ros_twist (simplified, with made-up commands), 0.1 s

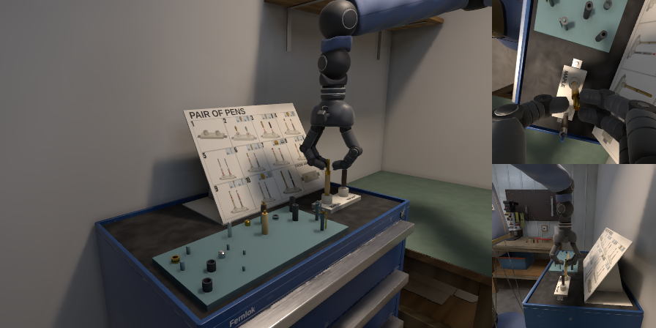R 639 -352 107, 0 0 -100, 100 5 0, 13, tips 0 -19 159, 15 17 160, -15 17 160. Base. Camera 304 400 312, 62 -75 -23, -77 -63 -2

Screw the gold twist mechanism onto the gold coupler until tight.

twist: {linear: {x: 0.020, y: -0.002, z: 0.002}, angular: {x: 0.00, y: 0.00, z: 1.77}}
gripper: {position: 0.013}
thumb: {thumb_x: 0.000, thumb_y: 0.000, thumb_z: 0.000}
index: {index_x: 0.000, index_y: 0.000, index_z: 0.000}
middle: {middle_x: 0.000, middle_y: 0.000, middle_z: 0.000}
cmd_vel: {linear: {x: 0.000, y: 0.000}, angular: {z: 0.00}}
